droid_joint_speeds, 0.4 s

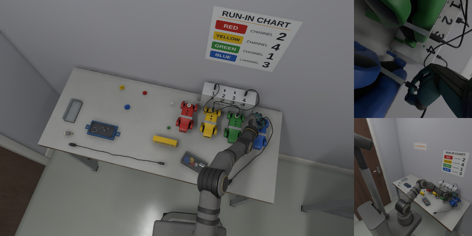R joints -2 65 -31 79 13 -29 -55, 668 -272 122, 36 -86 -37, 93 37 3, 1, tips 14 29 90, 15 47 92, 5 38 53. Torso joints 591. Base. Camera 170 93 1245, 38 4 -92, 10 -100 0

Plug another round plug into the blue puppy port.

[0.00, 0.03, 0.00, -0.01, 0.02, -0.01, 0.00, 1.00, 0.000, 0.000, 0.000, 0.000, 0.000, 0.000, 0.000, 0.000, 0.000, 0.000, 0.000, 0.000, 0.000]
